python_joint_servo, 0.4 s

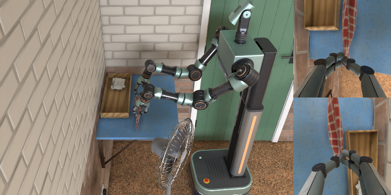R joints 33 -12 78 -5 -89 8, 658 -126 967, 36 11 -93, 93 -10 35, 0, tips 0 -4 146, 12 7 148, -12 5 146. L joints 40 -14 66 0 -87 2, 673 70 967, 29 -22 -93, -95 5 -31, 0, tips 0 8 146, 12 -4 148, -12 -6 147. Torso joints 800. Base. Camera 715 1591 2322, -5 -78 -63, -100 7 -1
right.servo_j([0.572, -0.205, 1.359, -0.086, -1.558, 0.146])
right.gripper.move(0.000)
right.move_thumb(0.000, -0.004, 0.146)
right.move_index(0.012, 0.007, 0.148)
right.move_middle(-0.012, 0.005, 0.146)
left.servo_j([0.692, -0.244, 1.145, -0.005, -1.520, 0.037])
left.gripper.move(0.000)
left.move_thumb(0.000, 0.008, 0.146)
left.move_index(0.012, -0.004, 0.148)
left.move_middle(-0.012, -0.006, 0.147)
torso.move(0.800)
base.move(0.000, 0.000, 0.000)

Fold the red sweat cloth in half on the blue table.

right.servo_j([0.420, -0.168, 1.514, 0.055, -1.554, 0.133])
right.move_thumb(0.000, 0.001, 0.143)
right.move_index(0.012, 0.001, 0.145)
right.move_middle(-0.012, 0.003, 0.145)
left.servo_j([0.570, -0.207, 1.276, 0.121, -1.575, 0.017])
left.move_thumb(0.000, 0.001, 0.143)
left.move_index(0.012, 0.004, 0.144)
left.move_middle(-0.012, -0.001, 0.145)
